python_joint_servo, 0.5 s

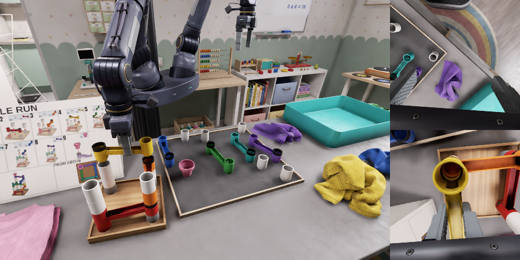R joints 14 40 -48 86 20 51 73, 363 -550 955, 0 0 -100, 72 -69 0, 21. L joints -27 25 -4 85 -17 80 28, 431 99 1178, 0 0 -100, 0 100 0, 110. Torso joints 591. Base. Camera 794 -842 1298, -48 72 -50, 83 56 1
right.servo_j([0.238, 0.695, -0.844, 1.498, 0.345, 0.887, 1.267])
right.gripper.move(0.021)
left.servo_j([-0.474, 0.436, -0.065, 1.487, -0.290, 1.389, 0.493])
left.gripper.move(0.110)
torso.move(0.591)
base.move(0.000, 0.000, 0.000)

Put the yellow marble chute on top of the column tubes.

right.servo_j([0.273, 0.738, -0.815, 1.503, 0.373, 0.838, 1.249])
right.gripper.move(0.016)
